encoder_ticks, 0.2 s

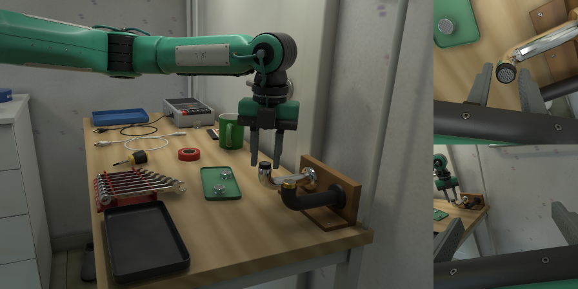R joints 37 22 -15 113 -99 60 -29, 613 -75 321, 40 91 -7, 92 -39 8, 110. L joints 48 74 -44 88 -100 94 108, 541 591 99, -1 -1 -100, 99 16 -1, 33. Torso joints 596. Camera 718 -48 354, -38 87 -32, 91 41 1
2464,2301,1882,3338,923,2732,1717,110,2596,2893,1542,3051,910,3123,3278,33,596

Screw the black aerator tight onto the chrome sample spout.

2464,2301,1882,3338,923,2732,1717,110,2596,2892,1545,3049,909,3125,3347,0,596
